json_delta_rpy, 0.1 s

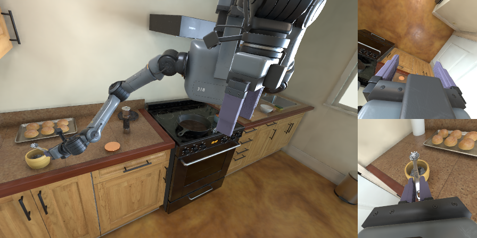R 313 -758 1039, -11 -86 -50, -99 13 0, 16. L 558 1 1526, 0 -1 -100, 86 -51 1, 94. Base. Camera 871 -86 1669, -88 -8 -47, -16 98 13

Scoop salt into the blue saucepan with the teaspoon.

{"right": {"position": {"x": -6.9, "y": -4.3, "z": 18.7}, "rotation": {"roll": -0.1, "pitch": 0.2, "yaw": -0.1}, "grip": 0.00}}
